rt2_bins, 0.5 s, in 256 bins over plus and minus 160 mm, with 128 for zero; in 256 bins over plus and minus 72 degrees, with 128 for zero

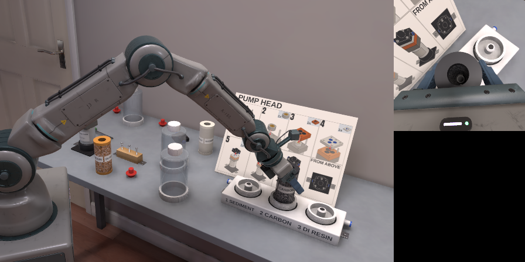R 800 -50 912, 65 -2 -76, -3 -100 1, 75. Base. Camera 200 -775 1497, 33 84 -44, 94 -34 6

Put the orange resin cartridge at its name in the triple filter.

0 121 129 140 128 128 128 61 128 128 128
